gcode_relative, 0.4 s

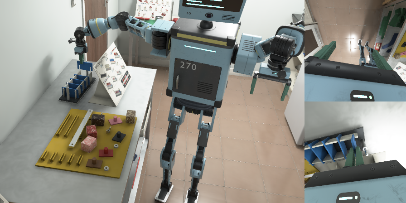R -67 -825 157, -1 1 -100, -99 -12 0, 5. L 479 354 506, 0 0 -100, 0 -100 0, 110. Base. Camera 1676 225 1130, -81 -24 -54, -33 94 7

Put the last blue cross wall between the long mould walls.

T1 G91 G1 X0.9 Y-0.2 Z-18.3 A0.0 B0.0 C0.0 S0.0
